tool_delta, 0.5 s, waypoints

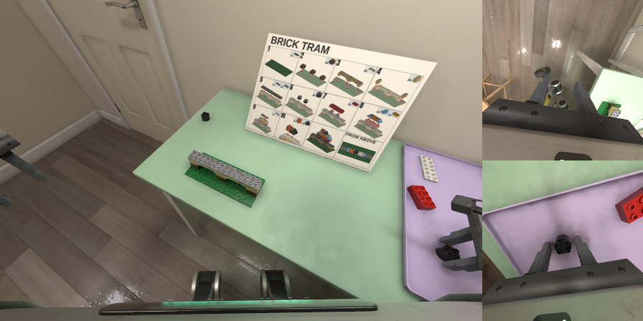R 461 437 78, 0 100 0, 47 0 88, 46. L -402 289 160, 0 100 0, 47 0 88, 46. Base. Head -1 53. Camera 460, 0 80 61, 100 0 0

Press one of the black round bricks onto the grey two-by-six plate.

R500500499500500500454 L500500500 B500500500
